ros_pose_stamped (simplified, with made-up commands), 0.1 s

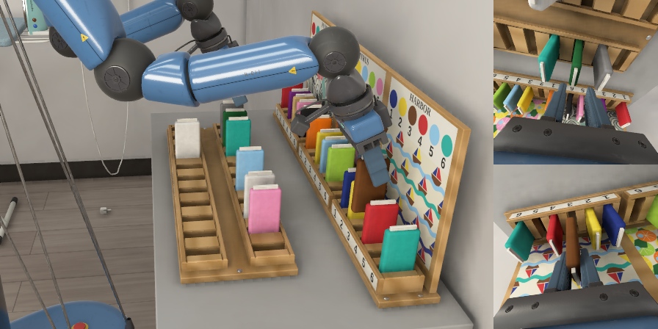R 672 -367 988, 42 0 -91, 0 100 0, 20. L 504 39 984, 42 0 -91, 1 100 0, 33. Base. Camera 311 -1162 1412, 16 88 -44, 99 -16 3
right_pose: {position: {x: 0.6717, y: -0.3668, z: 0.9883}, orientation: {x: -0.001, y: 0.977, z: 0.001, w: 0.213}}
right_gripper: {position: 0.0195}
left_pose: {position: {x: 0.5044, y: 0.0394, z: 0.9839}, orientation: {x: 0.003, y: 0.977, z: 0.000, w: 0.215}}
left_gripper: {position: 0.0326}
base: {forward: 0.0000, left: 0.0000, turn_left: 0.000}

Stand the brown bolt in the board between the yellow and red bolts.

right_pose: {position: {x: 0.6824, y: -0.3650, z: 0.9693}, orientation: {x: 0.000, y: 0.976, z: 0.000, w: 0.216}}
right_gripper: {position: 0.0000}
left_pose: {position: {x: 0.5046, y: 0.0336, z: 0.9830}, orientation: {x: 0.003, y: 0.977, z: -0.001, w: 0.214}}
base: {forward: 0.0000, left: 0.0002, turn_left: 0.000}
